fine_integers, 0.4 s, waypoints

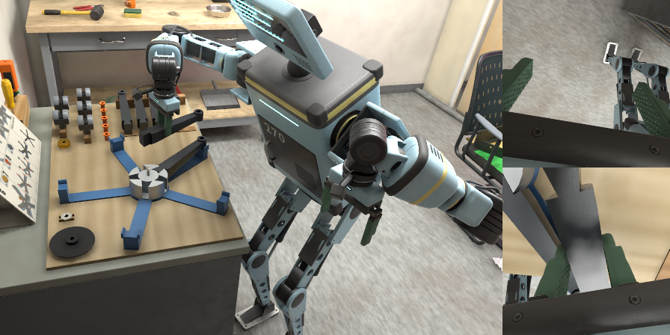R 345 -319 144, 1 -1 -100, 1 -100 1, 34. L 298 398 275, 0 0 -100, 0 -100 0, 110. Base. Camera 957 823 930, -54 -61 -58, -79 60 9
34541,-31945,14384,31331,211,105,3440,29785,39764,27490,-31408,-13,9,11000,0,0,0

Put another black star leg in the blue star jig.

36565,-20950,15295,30502,-7684,174,0,29744,39795,27520,-31422,-22,-7,11000,3,2,-1
